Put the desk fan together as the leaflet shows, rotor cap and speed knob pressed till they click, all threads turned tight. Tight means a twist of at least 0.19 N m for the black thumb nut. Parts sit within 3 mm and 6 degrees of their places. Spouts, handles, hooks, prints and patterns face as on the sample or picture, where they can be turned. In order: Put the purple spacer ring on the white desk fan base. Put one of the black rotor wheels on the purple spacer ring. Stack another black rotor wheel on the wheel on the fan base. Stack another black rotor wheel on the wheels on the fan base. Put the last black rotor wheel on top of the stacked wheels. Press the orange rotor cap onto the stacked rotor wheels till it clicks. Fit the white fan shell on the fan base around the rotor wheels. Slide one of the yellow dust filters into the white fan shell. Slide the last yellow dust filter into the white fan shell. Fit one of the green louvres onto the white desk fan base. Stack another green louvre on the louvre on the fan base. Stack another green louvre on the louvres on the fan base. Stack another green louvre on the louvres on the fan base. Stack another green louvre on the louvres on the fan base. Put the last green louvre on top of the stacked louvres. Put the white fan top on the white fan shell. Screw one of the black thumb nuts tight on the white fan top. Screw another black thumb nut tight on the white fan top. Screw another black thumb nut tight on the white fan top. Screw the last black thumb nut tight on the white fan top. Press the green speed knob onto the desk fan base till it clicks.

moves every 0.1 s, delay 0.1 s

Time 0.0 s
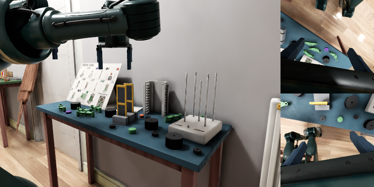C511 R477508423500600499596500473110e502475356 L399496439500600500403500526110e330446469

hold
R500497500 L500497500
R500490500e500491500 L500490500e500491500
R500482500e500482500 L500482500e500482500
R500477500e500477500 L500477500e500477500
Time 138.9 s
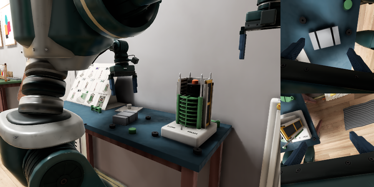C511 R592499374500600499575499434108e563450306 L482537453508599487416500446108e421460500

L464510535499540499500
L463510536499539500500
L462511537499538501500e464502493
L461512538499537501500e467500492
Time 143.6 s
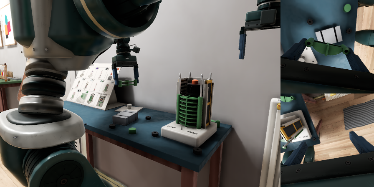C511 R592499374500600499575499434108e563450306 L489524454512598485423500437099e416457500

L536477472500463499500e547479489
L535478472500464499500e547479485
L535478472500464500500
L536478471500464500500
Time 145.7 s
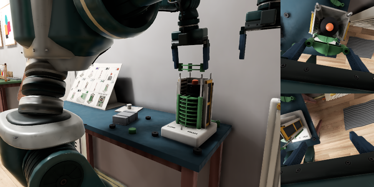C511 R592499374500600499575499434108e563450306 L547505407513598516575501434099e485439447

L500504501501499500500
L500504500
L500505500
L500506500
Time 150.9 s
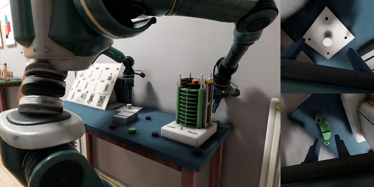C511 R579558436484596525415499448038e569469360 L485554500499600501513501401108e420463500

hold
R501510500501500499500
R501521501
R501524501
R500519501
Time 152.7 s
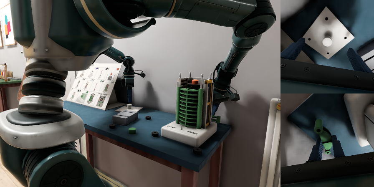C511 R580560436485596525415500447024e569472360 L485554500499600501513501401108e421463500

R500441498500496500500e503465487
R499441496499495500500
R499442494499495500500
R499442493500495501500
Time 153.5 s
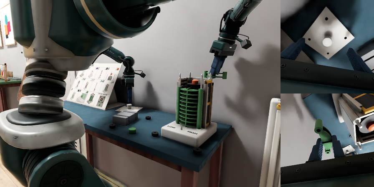C511 R580511430481595523423501436024e570448347 L486554500499600501513501401108e421463500

R491477456499494501500e497492457
R481494453500494501500e497502452 Le501497499
R466502460500495501500e495503457
R453503472499495500500
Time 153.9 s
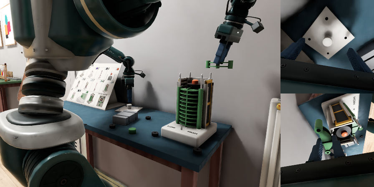C511 R574503412479595522429500430024e569444329 L486554500499600501513501401108e421462500

R445504483499496500500
R445504491500496501500
R458504496500497501500
R473502498
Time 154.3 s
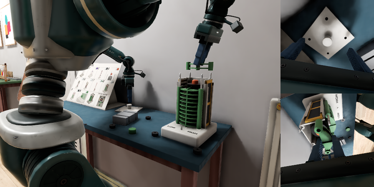C511 R551504405478595520434500425024e567444319 L486554500499600501513501401108e421462500

R487501500
hold
R499500501
hold
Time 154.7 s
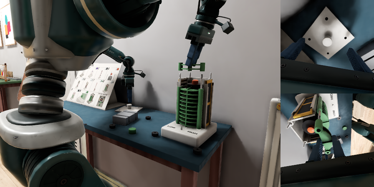C511 R547504405477595520434500425024e567444320 L486554500499600501513501401108e421462500

R500500500
R500502500
R500504500501499500500
R500505500
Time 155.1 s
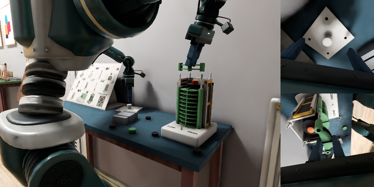C511 R546505405477595520434500425024e567444320 L486554500499600501513501401108e421462500

R500505500
R500505500
R500505500
R500505500e500498500
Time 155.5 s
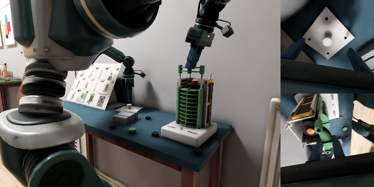C511 R546507405477595520435500424024e567445320 L486554500499600501513501401108e421462500

R500504500
hold
hold
hold
R500503500 L500501500500500500460
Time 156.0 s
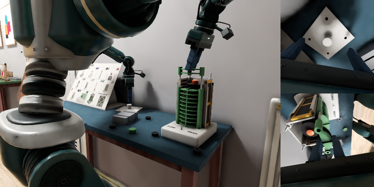C511 R546508405477595520435500424024e567445320 L486554500499600501513501401108e421462500

R500510500 L500502500500500500460
R500517500 L500503500500500500460
R500523500 L500504500500500500460
R500522500 L500504500499500500460
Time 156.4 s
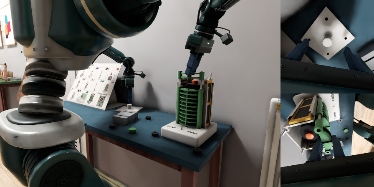C511 R546513405477595520435500424024e568446320 L486555500499600501513501401085e421462500

R500515500 L500504500499500500467
R500508500 L500503500500499499500
L500503500
L499508500500500500500
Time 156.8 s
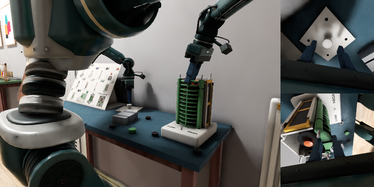C511 R546519405477595520435500424024e568449321 L486557500500600500514500401049e421463500

L500517500
L500520500
L500516500
L500509500
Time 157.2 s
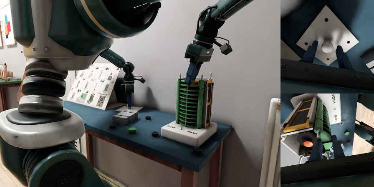C511 R546519405477595520435500424024e568449321 L485563500500600500513500401048e423466500

hold
hold
hold
R500500500500500500510 L500500500500500500474
R500500500500500500509
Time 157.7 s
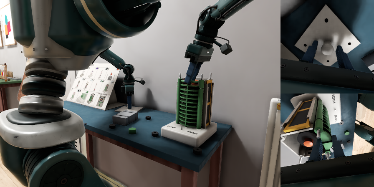C511 R546519405477595520435500424024e568449321 L485565500500600500513500401048e424468500

hold
hold
hold
hold
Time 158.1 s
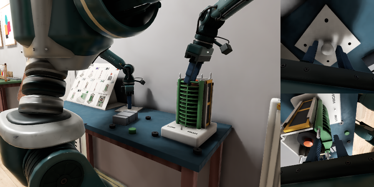C511 R546519405477595520435500424033e568449321 L485565500500600500513500401041e424468500

hold
hold
hold
L501500500500500500492
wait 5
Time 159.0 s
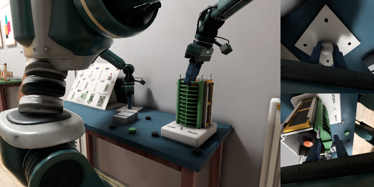C511 R546519405477595520435500424033e568449321 L486565500500600500513500401028e424468500

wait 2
R500487500 L500487499
R502473499500500499500 L502473497
R513464491499500498500 L509459489500501500500
R526463482497500496500 L516452480500503500500
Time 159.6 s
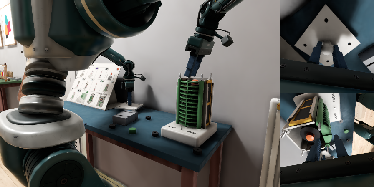C511 R547512404478595520435501424033e568447320 L486558499500600500513500401028e422465500

R539472473494500494500 L523451472500504500500
R548482467492500492500e493498482 L527455467500504500500e521477495
R553490464491500491500e493500483 L529460465500504500500e526478494
R555493463491500491500e494501486 L530462463500504500500e529481492
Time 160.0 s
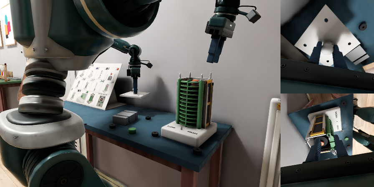C511 R565501392487598512434500425033e565446312 L497538487500600500508500400028e427456499

R554496463492500491500e495503488 L530464463500504500500e531484490
R551497465493500492500e496504490 L531465462500505500500e533483487
R539498473495500494500 L532466461500505500500e535484484
R526499482496500496500 L533468460500505500500e536484481
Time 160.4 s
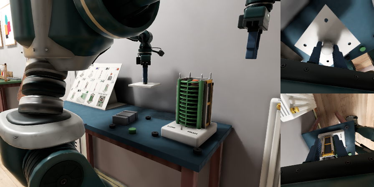C511 R587499378498600502434500425033e563447306 L510523471500600500501500400028e440448495

R512500492 L533469460500505499500e536485478
R504501498 L532469460500505499500e534486476
L532470459500505500500e535489473
R500500500 L533471458500505500500e535489469
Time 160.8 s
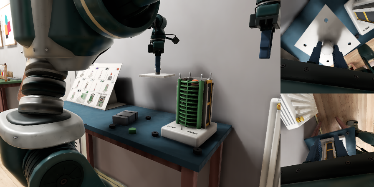C511 R591499374500600499434499425033e562447306 L524509453500600500494500400028e455442486

L534473458500505500500
L534474458500504499500
L535477457500504499500
L536482457500504500500
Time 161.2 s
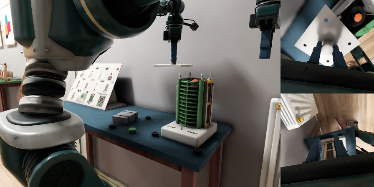C511 R591499374500600499434499425033e562447306 L539498435500600500487500401028e471438471

L535495457500504500500
L532508460500503499500
L522516473
L510517488500501499500
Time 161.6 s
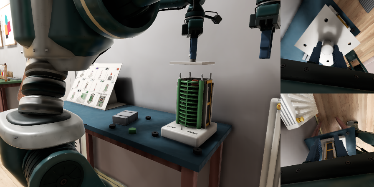C511 R591499374500600499434499425033e562447306 L553497417500600500482500402028e484441451

L503511499
hold
hold
hold
hold
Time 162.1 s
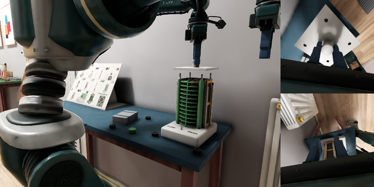C511 R591499374500600499434499425033e562447306 L555501416500600500481500402028e487444448

L500502500
L500504500500500501500
L499505499
L499505500
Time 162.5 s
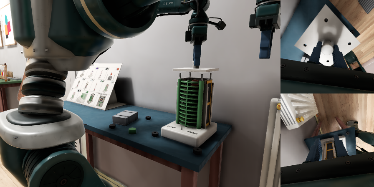C511 R591499374500600499434499425033e562447306 L555503416499600500481500402028e487445448

L500505500
L500505500
L500505500
L500505500
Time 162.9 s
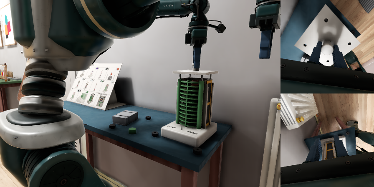C511 R591499374500600499434499425033e562447306 L555505416499600500481500402028e487446448

L500505500
L500505500
L500505500
L500505500
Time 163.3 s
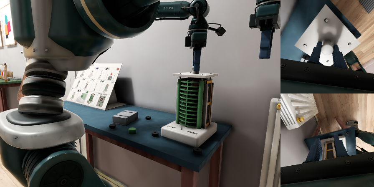C511 R591499374500600499434499425033e562447306 L555508416499600500481500402028e487447448

L500505500
L500504500
L500502500
hold
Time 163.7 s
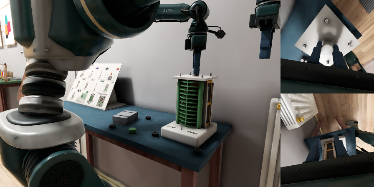C511 R591499374500600499434499425033e562447306 L555510416499600500481500402028e488448448

hold
L500500500500500500510
L500500500500500500507
hold
hold
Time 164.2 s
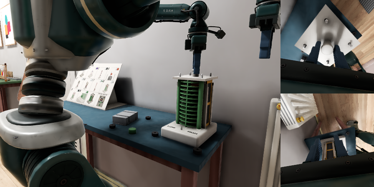C511 R591499374500600499434499425033e562447306 L555510416500600500481500402038e488448448

hold
hold
hold
hold
R500500500500500500513 L500487500500500500511
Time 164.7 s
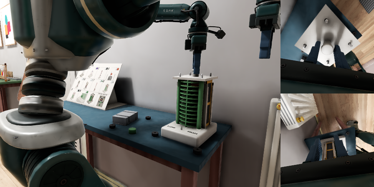C511 R591499374500600499434499425033e562447306 L555510416499600500481500402035e488448448

R499501500500499500500 L496475501
R490506500500495500500 L480473504
R480513500500489500500 L462481507
R469522500500480500500 L450499509e473481540
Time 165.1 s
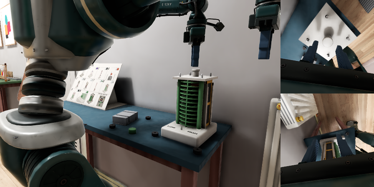C511 R590500374500600499437499423046e562448305 L551502416500600500481500402046e485443451

R462528499500472500500 L446518509500498500500e472489540
R461531498500467500500 L445531509500492501500e474496536
R464530499500465500500 L447535509499486501500
R467530499500464501500 L450536508499481501500
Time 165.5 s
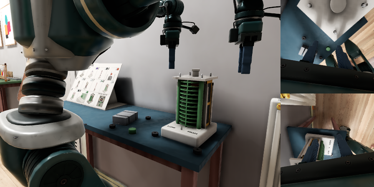C511 R575511374501600499470500405046e561452301 L530507420500600501486501401046e474438467

R469531499500464501500 L451537508500477500500
R471532499500463500500 L452537508500474500500
R473532500500463500500 L453536507500473501500
R475534500500463500500 L454537507500472501500
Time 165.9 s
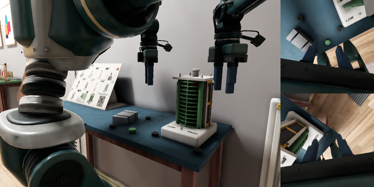C511 R561524373501600500524499403046e561456300 L509523423501600501518500402046e465438477

R477537500500463500500 L454538508500471500500
R480539500500464500500e507514511 L456539507500472500500
R482542499500465500500 L456541507500474501500
R486547499500467500500 L458543507500476501500
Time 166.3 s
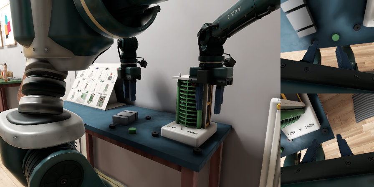C511 R551540373501600499571499430046e564460304 L490540427501600501556500417046e462443482

R490548500500470500500e508518518 L462543506500479500500e488549518
R494537500500479500500 L475535504500486499500e483551518
R497524500500488500500 L487524502500492500500
R500512500500495500500 L496512501e492520505
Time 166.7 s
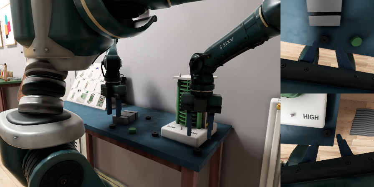C511 R546558373500600499594499465046e567467311 L474558429501600501577500437046e457461489

Le495509503
R500500500500500500500
L500500500
R500502500
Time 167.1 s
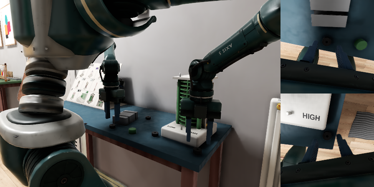C511 R546561373500600499595499470046e567468312 L473561429500600501579501439046e455467490

R500510499e499510500
R499519499e500514501
R500520499e500513504
R500516500
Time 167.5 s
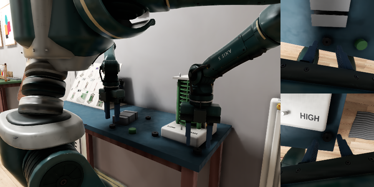C511 R546566373500600499595499470046e567472313 L473561429500600501579501439046e454467490

R500509500
hold
hold
R500500500500500500460
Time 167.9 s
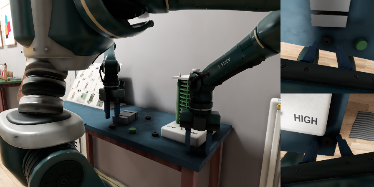C511 R546570372500600499595499470046e567474314 L473561429500600501579501439046e455467490

R500500500500500500460
R500500500500500500460
R500500500500500500466
hold
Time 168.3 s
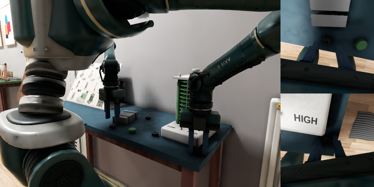C511 R546570372500600499595499470026e567474314 L473561429500600501579501439046e455467490

hold
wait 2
R500487500
R500473501
R501458502
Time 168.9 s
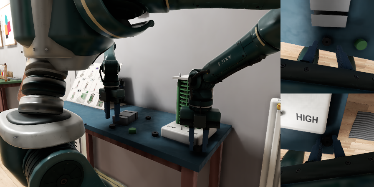C511 R546566373500600499595499470026e567473313 L473561429500600501579501439046e455467490

R501447502
R502441503
R503441505500499500500
R505442508
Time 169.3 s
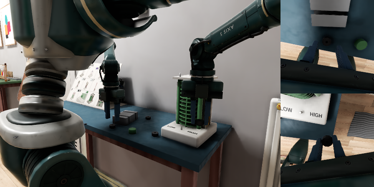C511 R547544374500600500595499470026e565466306 L473561429500600501579501439046e455467490

R506442511e500480502
R508444515
R511445520
R515451528499499500500
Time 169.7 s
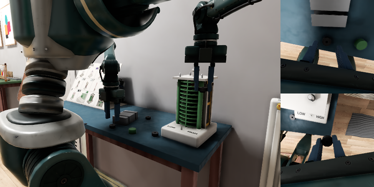C511 R550519380500600500595500470026e564458306 L473561429500600501579501439046e455467490

R519459535
R524471543e510481540
R527484548e508483544
R528499550
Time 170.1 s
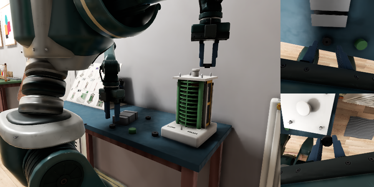C511 R559504396500600499596499471026e568450319 L473561429500600501579501439046e455467490

R527509548501499500500
R521512536
R513509523
R506505511
